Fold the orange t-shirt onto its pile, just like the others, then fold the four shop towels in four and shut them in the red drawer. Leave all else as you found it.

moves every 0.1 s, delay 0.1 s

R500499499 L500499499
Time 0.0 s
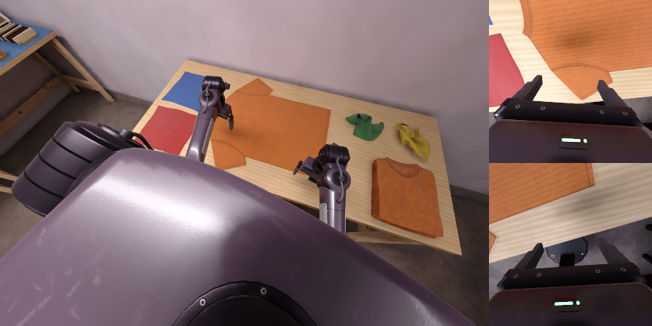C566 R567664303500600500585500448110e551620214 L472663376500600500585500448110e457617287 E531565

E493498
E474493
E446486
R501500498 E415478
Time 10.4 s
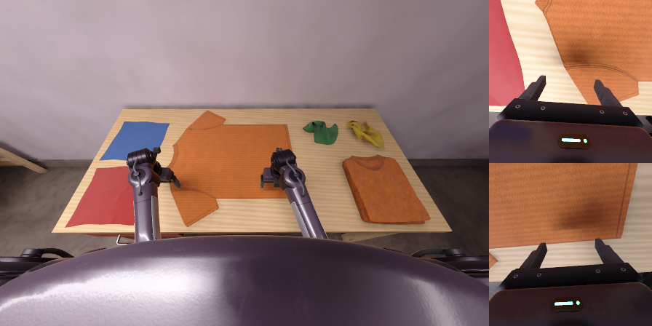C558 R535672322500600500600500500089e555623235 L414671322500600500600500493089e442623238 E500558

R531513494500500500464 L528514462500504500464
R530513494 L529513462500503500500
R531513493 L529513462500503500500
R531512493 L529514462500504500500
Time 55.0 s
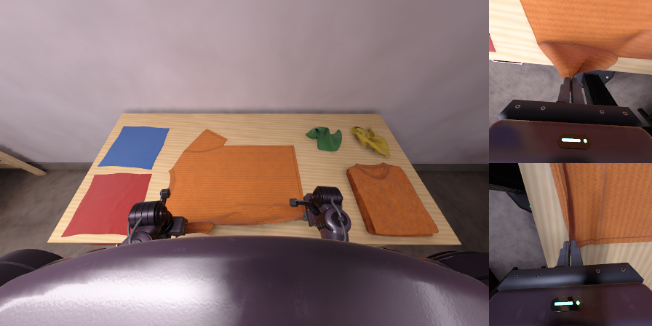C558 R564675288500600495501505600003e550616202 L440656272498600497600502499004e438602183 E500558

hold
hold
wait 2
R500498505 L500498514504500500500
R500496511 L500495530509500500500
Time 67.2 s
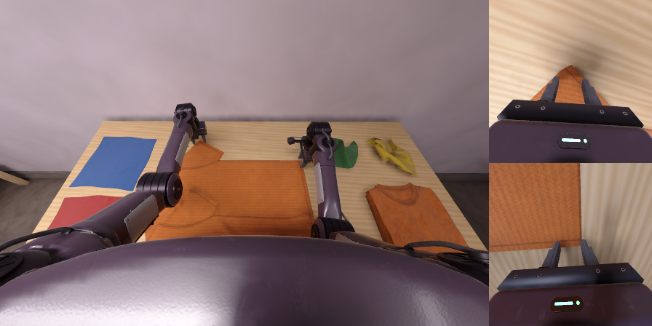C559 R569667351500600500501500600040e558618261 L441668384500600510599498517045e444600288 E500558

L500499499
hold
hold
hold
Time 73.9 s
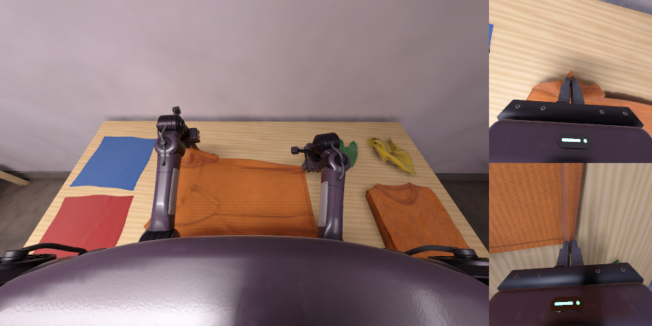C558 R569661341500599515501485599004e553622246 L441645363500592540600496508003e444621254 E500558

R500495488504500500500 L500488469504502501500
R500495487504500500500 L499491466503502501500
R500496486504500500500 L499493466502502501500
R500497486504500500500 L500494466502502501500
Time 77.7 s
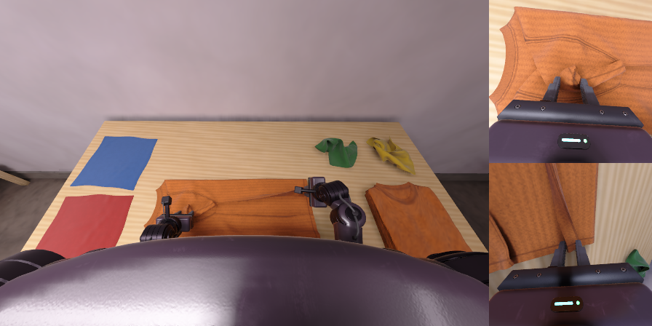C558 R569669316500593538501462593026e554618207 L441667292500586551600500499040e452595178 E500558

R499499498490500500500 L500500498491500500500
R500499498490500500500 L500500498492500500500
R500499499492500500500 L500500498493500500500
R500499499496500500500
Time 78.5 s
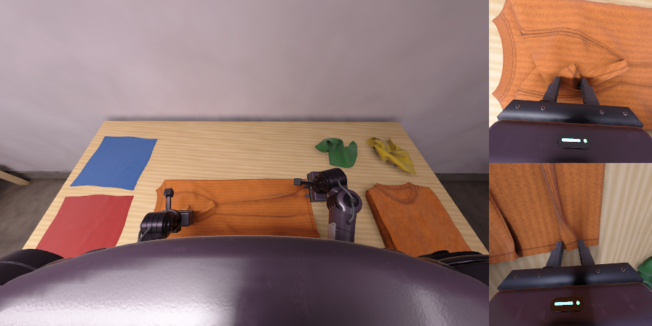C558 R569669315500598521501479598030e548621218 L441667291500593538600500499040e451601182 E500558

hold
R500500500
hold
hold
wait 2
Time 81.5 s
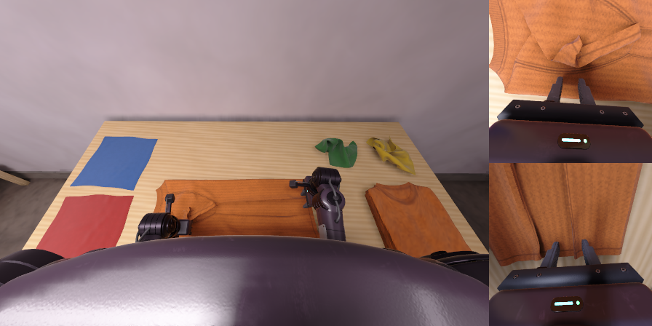C558 R566671305500600500501500600044e553621216 L441668277500599514600500499030e448599180 E500558

R515495493 L500494489497500500500
R512490494 L499491490497500500500
R509485496 L498487492497500500500
R507482497 L498485493497500500500
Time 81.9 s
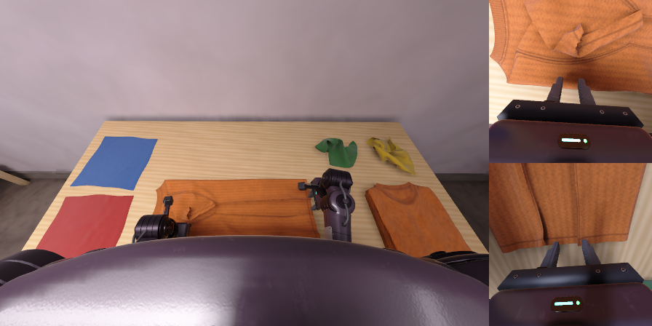C558 R572668302500600500501500600044e551620215 L441664273500600509600500499030e448597178 E500558

R507481497 L498485493497500500500
R506482498 L498486493497500500500
R503489498 L499490495
R501496499
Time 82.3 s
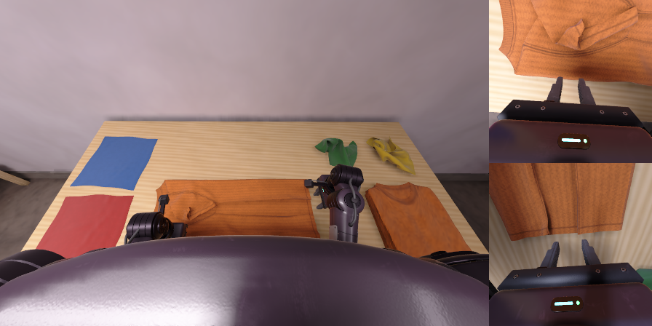C558 R574661302500600500501500600044e550621216 L440659270500600506600500499030e451596178 E500558

hold
hold
L499501516502500500482
L499502532504500500500
L499502539504500500500
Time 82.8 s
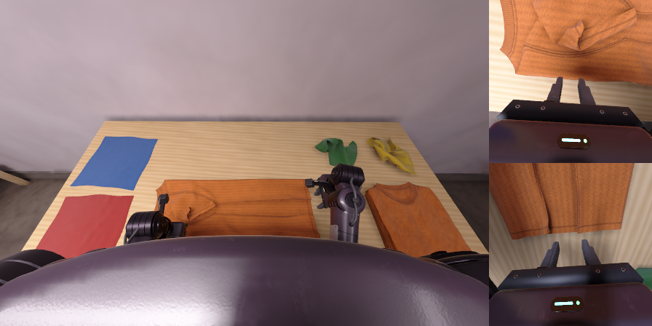C558 R575660302500600500501500600044e550621216 L440658273500600506600500499030e451598180 E500558

L499502539504500500500
L499502538504500500500
L499504536
R500499498 L500507535
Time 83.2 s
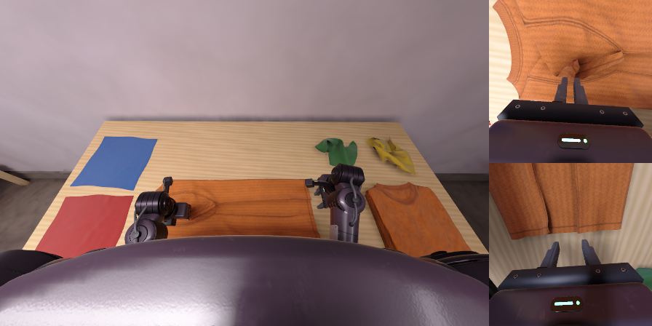C558 R575660301500600500501500600044e550621216 L440659290500599512600500499012e448610193 E500558

L500511532499500500500
L500519522497500500500
L500525511497500500500
L500517503
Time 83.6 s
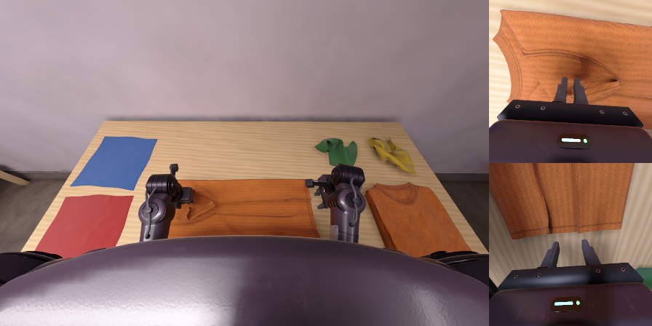C558 R575660301500600500501500600044e550621215 L440665303500600510600500499012e446618208 E500558

L500505499
hold
hold
L505500494
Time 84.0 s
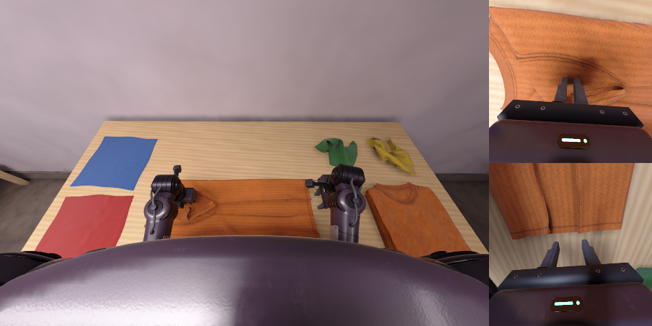C558 R575660301500600500501500600044e550621215 L440669304500600509600500499012e445619209 E500558

L509501488
L506501483499500500500
L502499481
L500499480499500500500
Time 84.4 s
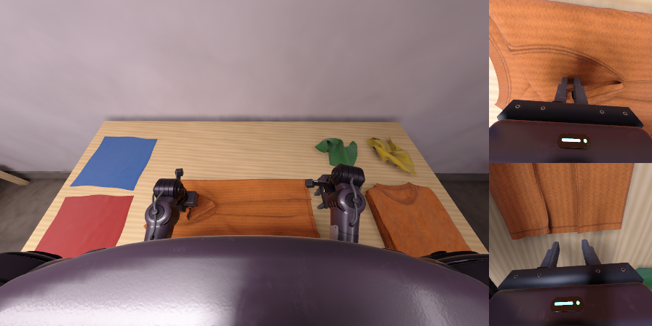C558 R575660301500600500501500600044e550621215 L442670301500600508600500499012e444617205 E500558

L500500480
L500500480499500500500
L500499481498500500500
L500499481
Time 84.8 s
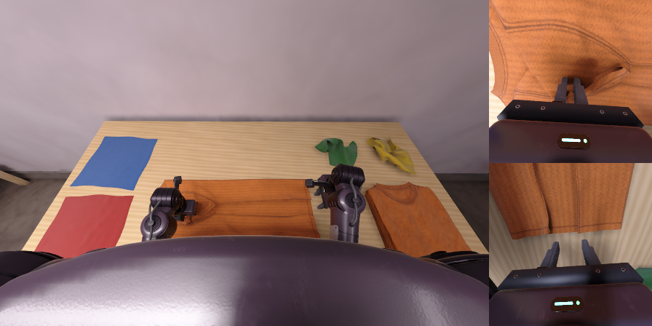C558 R575660301500600500501500600044e550621216 L443670291500600507600500499012e444613197 E500558

L499499480499500500500
L499498480
L499497481499501500500
L499497481
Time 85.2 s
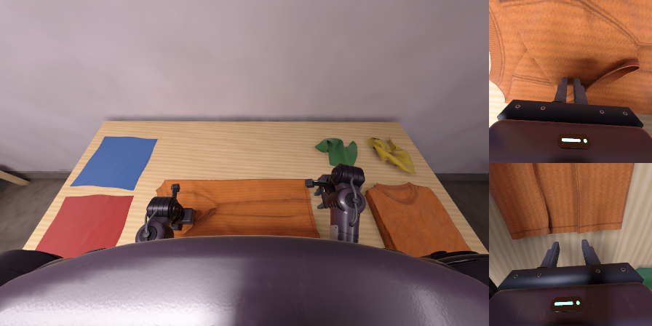C558 R575660301500600500501500600044e550621216 L442669283500600505600500499012e444608190 E500558

L498497481499500500500
L498496481
L498495481
L497491485
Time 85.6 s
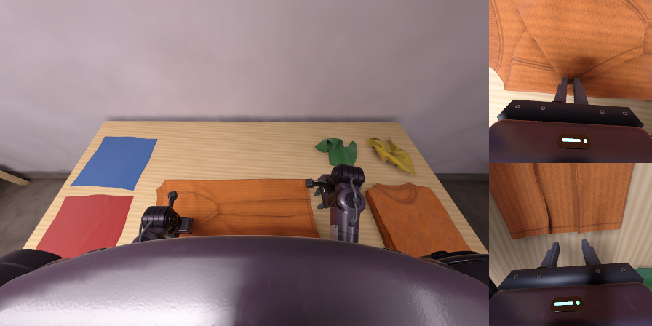C558 R575660301500600500501500600044e550621216 L442668275500600504600500499012e446603183 E500558

L496486488
L496484490
L495485491
L497491495
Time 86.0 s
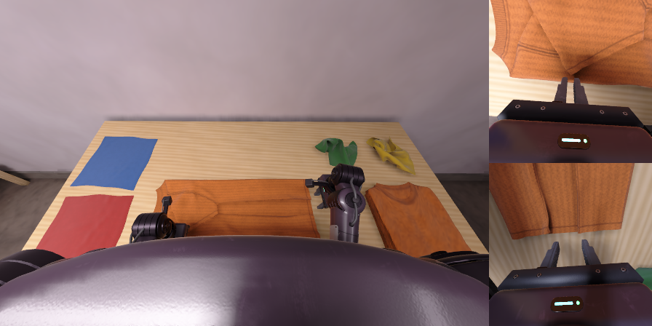C558 R575660301500600500501500600044e550621216 L440663270500600504600500499012e450597179 E500558

L499497498
hold
hold
hold
R500495499e502496500 L500495499e505496501
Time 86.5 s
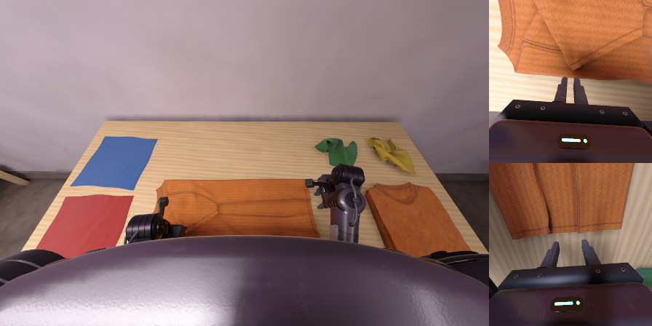C558 R575660301500600500501500600044e550621216 L439660269500600504600500499012e452596178 E500558

R500487499e502488500 L500487499e505488501
R500480499e501481500 L500480499e502481500
R500475499e500479501 L500475499e501479500
R500474499e500480502 L500475499e501479500
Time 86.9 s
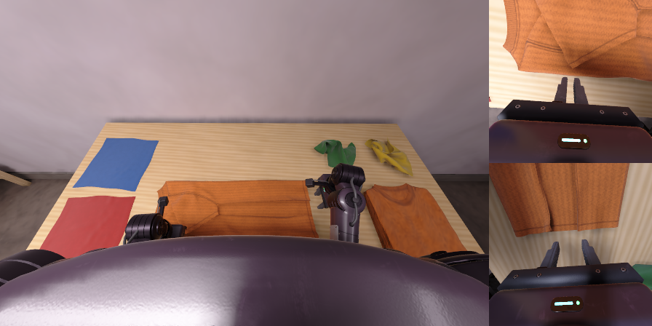C558 R575660301500600500501500600044e550621216 L439660269500600504600500499012e453596178 E500558

R500477500e500480501 L500478499e500480500
R500480500e500480500 L500480499e500480500
R500481499e500480500 L500481500e500480500
R500483499e500480499 L499484500e500480500
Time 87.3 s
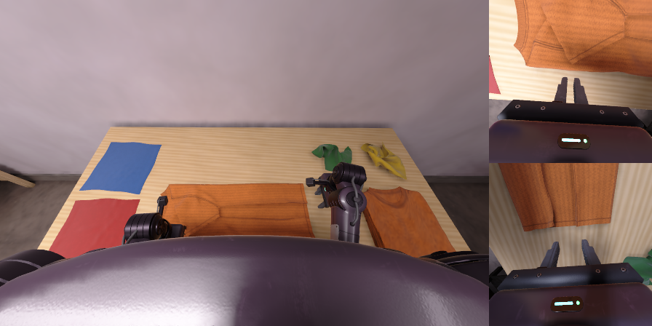C558 R575658301500600500501500600044e550621216 L439658268500600503600500499012e454595178 E500558

R500490499e500483499 L499490499e499484500
Re500492499 Le499493500
R499499499
hold
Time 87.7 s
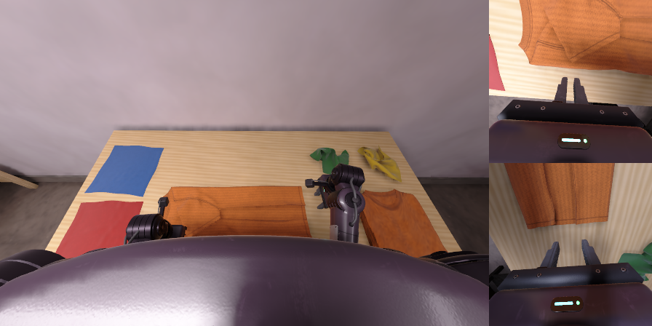C558 R575661301500600500501500600044e550621216 L439661269500600503600500499012e453596178 E500558

hold
L500499499
B499502498
B497507494
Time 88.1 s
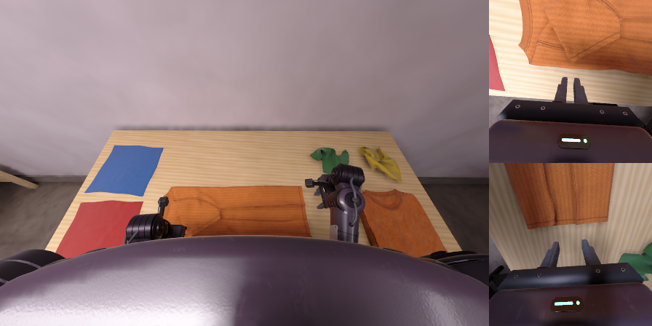C558 R575660301500600500501500600044e550621216 L439660269500600504600500499012e453596178 E500558

B493514488
B489522481
B486529475
B483536469
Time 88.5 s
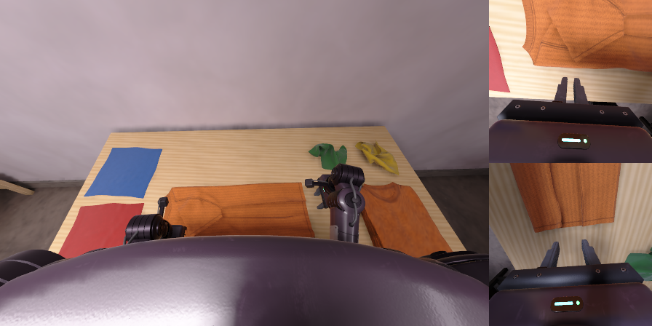C558 R574660301500600500501500600044e551621216 L439660268499600503600501499012e454595177 E500558

B480542463
B477547459
B475552455
B474556451
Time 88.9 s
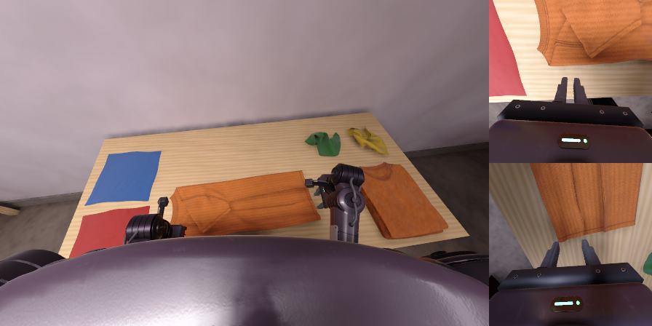C558 R574660301500600500501500600044e552621218 L439660268500600503600500499012e457596178 E500558

B473559448
B472562447
B472564446
B472564445
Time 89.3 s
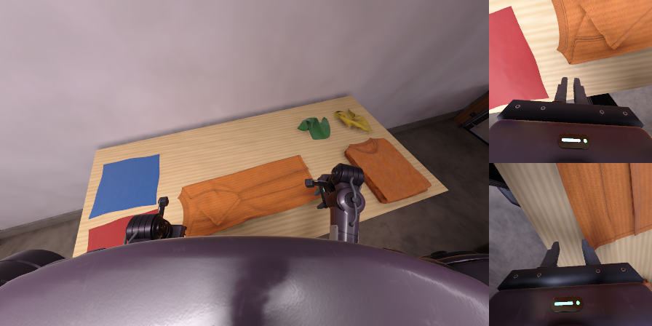C558 R574660302500600500501500600044e553621219 L439660269500600504600500499012e457596179 E500558

B471563445
B472561447
B473559448
B474556451
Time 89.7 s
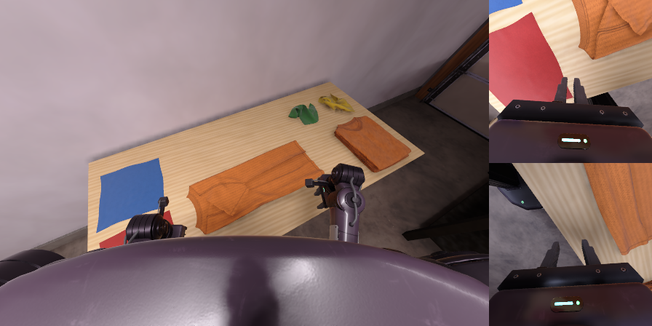C558 R575660302500600500501500600044e550621216 L439660269500600504600500499012e453596178 E500558

B476552455
B478547459
B480542464
B483536469
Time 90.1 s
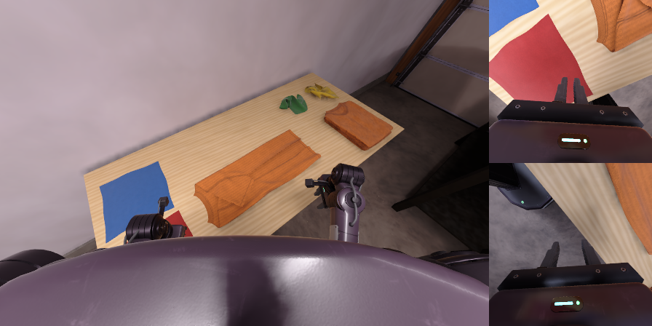C558 R575660302500600500501500600044e553621218 L440660269500600504600500499012e457596179 E500558

B486529475
B489521481
B493514487
L503499501500500500500 B497507494
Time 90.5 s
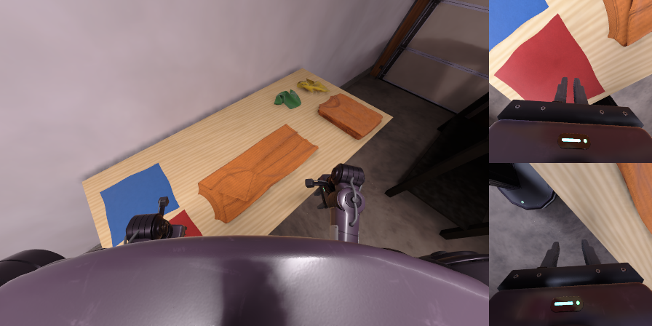C558 R575660302500600500501500600044e552621217 L440660269500600504600500499012e455596179 E500558

hold
hold
hold
hold
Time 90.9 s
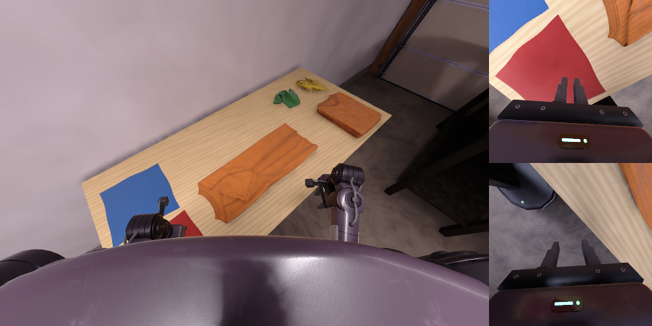C558 R574660301500600500501500600044e550621216 L439660269500600504600500499012e454596178 E500558

R499499498
hold
hold
L500500499
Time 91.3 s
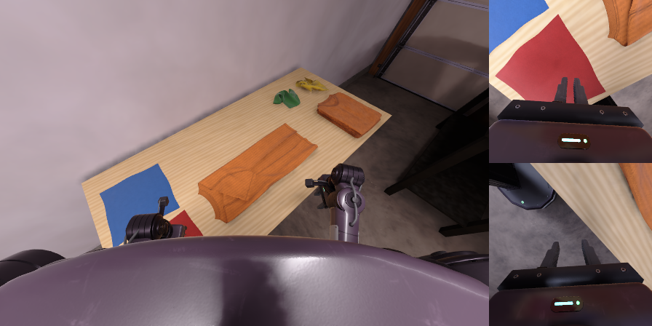C558 R575660301500600500501500600044e550621216 L439660269500600504600500499012e454596178 E500558

hold
L500500500500500500530
R485503498501497500500 L501503510500504499500
R466508496501493500500 L502507523500509499500
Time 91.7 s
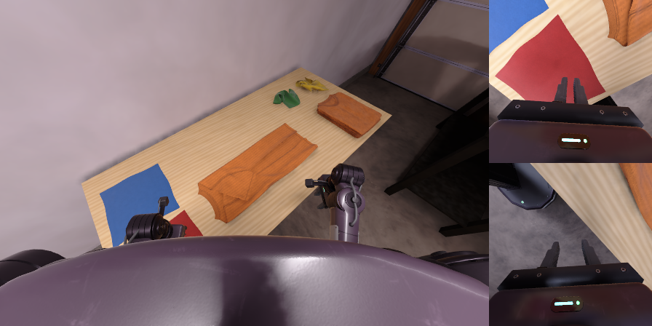C558 R574660301500600500501500600044e550621216 L439661269500600503600500498012e454596178 E500558

R455510495501490499500 L503510532501512499500
R453510495502490499500 L503511534501513498500e496528532
R453511495502490500500 L503511533501512498500e496525532
R453511495502490500500 L504510533501512499500e496522533
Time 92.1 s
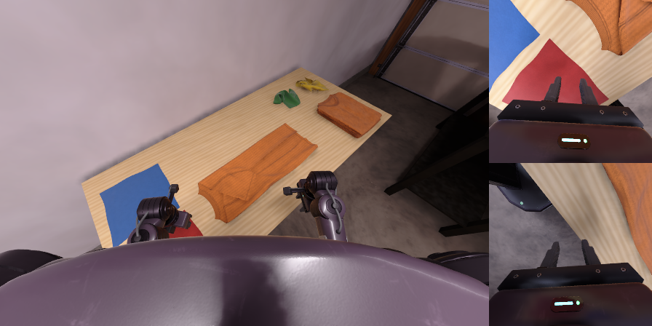C558 R555665299501600502487498599044e555619209 L441665283504600504598497480042e454607190 E500558

R453510495502490500500 L503510533500512499500e498519534
R453510495502490500500 L503510533500513498500e501517535
R453511495501490500500 L503511533501513498500e502515534
R453511495501490500500 L503511532501512499500e502513534
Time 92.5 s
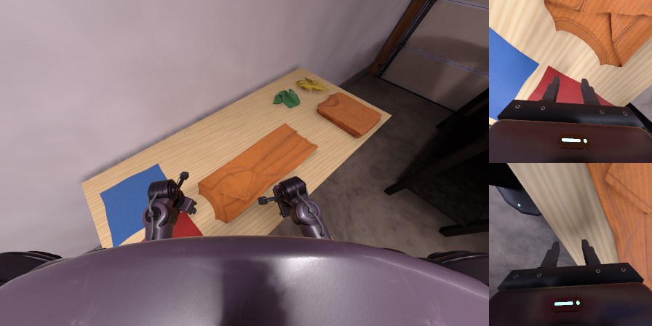C558 R534670298501600505471496596044e566618210 L443670298507600503592495462042e453616205 E500558

R452510495502489500500 L503510532501512499500e501510534
R453510495502489500500 L503510532501512498500e500508534
R453511495502490500500 L504510533501512498500
R453511495502490500500 L504510533501512498500
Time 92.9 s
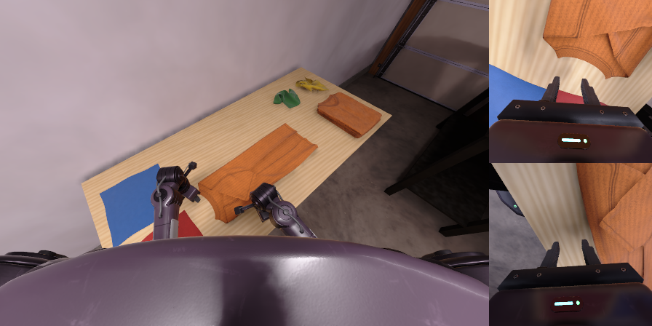C558 R513675295502600507456494590044e571620221 L444675313510600502583493445042e454621220 E500558

R453510495502490500500 L503510532501513499500
R452510496501490500500 L503510532501513499500
R453510495501490500500 L503510532501512498500
R453509495502490501500 L503510532501512498500
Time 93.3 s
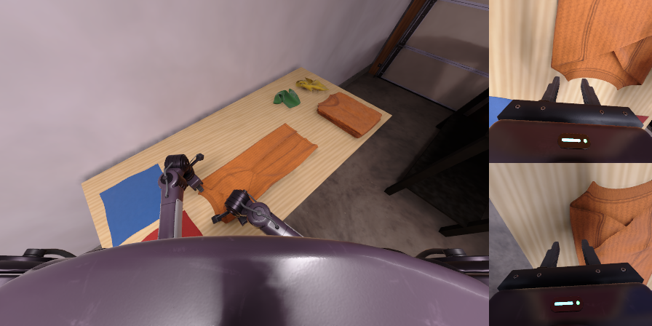C558 R493680294501600510443493582044e567622234 L446680327512599501571492430042e453623235 E500558

R468506496501493501500 L502506522501508499500
R488502498500497500500 L501501508501503500500
hold
hold
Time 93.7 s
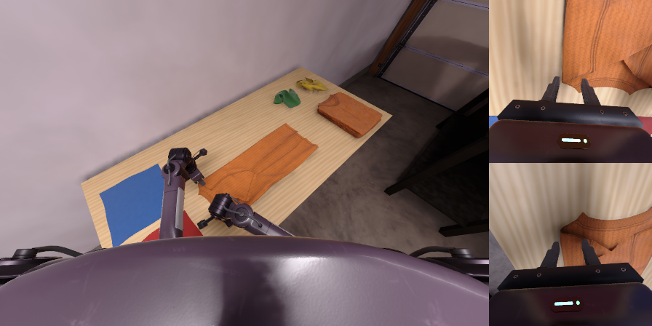C558 R482683292501599511437492577044e560623240 L447683335514599500563491423042e452622245 E500558

L502499499500500500500
hold
R500502500 L500501500
R501507499 L501507500
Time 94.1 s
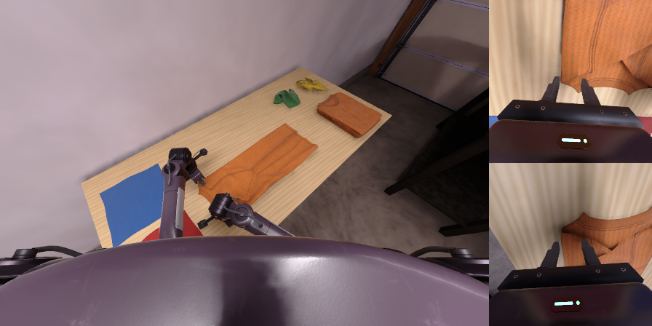C558 R482683293500599511437492577044e559623241 L447683335514599500563491423042e452622246 E500558

R502512499 L501512499
R503514499 L501513499
R502514499 L502513500
R502514499 L502513500
